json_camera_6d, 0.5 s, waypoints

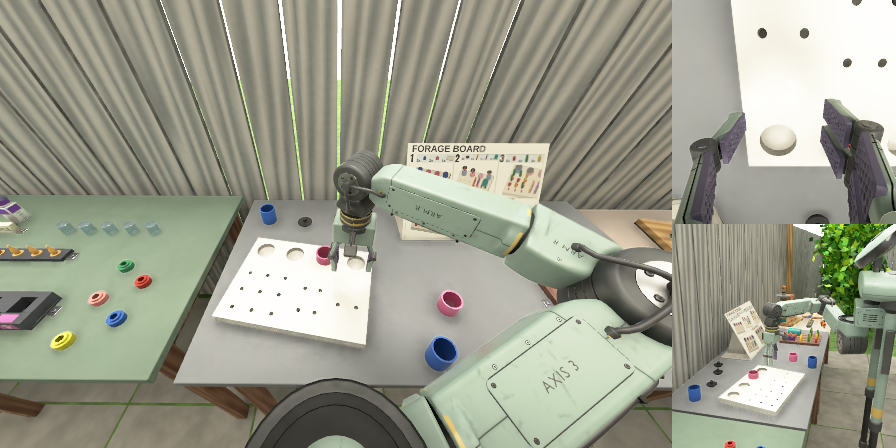R 39 96 570, 0 73 68, -98 -12 13, 70. Base. Head 0 42. Camera 554, 0 -74 -67
{"arm": {"position": [0.039, 0.096, 0.570], "rotation": [-0.179, 0.668, -0.723, -0.984, -0.123, 0.130], "gripper": 0.070}, "base": [0.000, 0.000, 0.000], "head": [0.000, 0.741]}

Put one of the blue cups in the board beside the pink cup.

{"arm": {"position": [0.183, 0.191, 0.459], "rotation": [-0.179, 0.662, -0.728, -0.984, -0.120, 0.132], "gripper": 0.070}, "base": [0.000, 0.000, 0.000], "head": [0.002, 0.741]}
